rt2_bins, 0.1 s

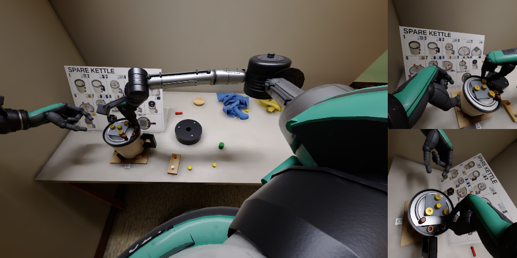R 522 -36 165, 0 0 -100, 92 39 0, 2, tips 15 34 124, 16 56 126, 6 45 63, -10 43 55, -22 42 51. L 575 109 182, -34 -62 -70, -87 49 -1, 22, tips 15 -21 124, 15 -72 125, 6 -43 74, -10 -40 66, -21 -39 60. Base. Head -32 48. Camera 92 -42 565, 52 -35 -78, -53 -85 3

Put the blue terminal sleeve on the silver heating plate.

0 128 128 128 128 128 128 255 128 128 128 128 128 128 128 128 128 128 128 128 128 128 128 128 128 128 128 128 128 197 128 128 128 128 128 128 128 128 128 128 128 128 128 128 128 128 128 128 128 128
